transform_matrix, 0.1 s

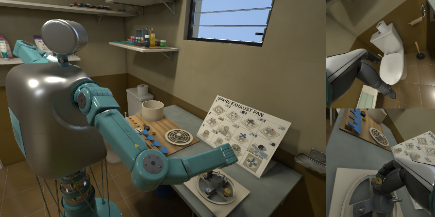R 377 -562 44, -1 0 -100, 79 61 0, 20, tips 15 29 125, 24 64 125, 7 64 125. L 365 446 157, 0 0 -100, -91 -42 0, 96, tips 15 12 123, 21 -106 124, 4 -106 125. Base. Camera -194 -767 627, 69 59 -42, 66 -75 4
right matrix: -0.608 0.794 -0.005 0.377 0.794 0.608 -0.001 -0.562 0.003 -0.004 -1.000 0.044; gripper: 0.020; thumb: 0.015 0.029 0.125; index: 0.024 0.064 0.125; middle: 0.007 0.064 0.125
left matrix: 0.424 -0.906 0.002 0.365 -0.906 -0.424 -0.002 0.446 0.003 -0.001 -1.000 0.157; gripper: 0.096; thumb: 0.015 0.012 0.123; index: 0.021 -0.106 0.124; middle: 0.004 -0.106 0.125
base: 0.000 0.000 0.000

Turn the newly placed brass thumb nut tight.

right matrix: -0.580 0.815 0.002 0.378 0.814 0.580 -0.005 -0.563 -0.006 -0.001 -1.000 0.045; gripper: 0.003; thumb: 0.016 0.041 0.121; index: 0.023 0.061 0.123; middle: 0.006 0.060 0.122
left matrix: 0.424 -0.906 0.002 0.365 -0.906 -0.424 -0.003 0.446 0.003 0.000 -1.000 0.157
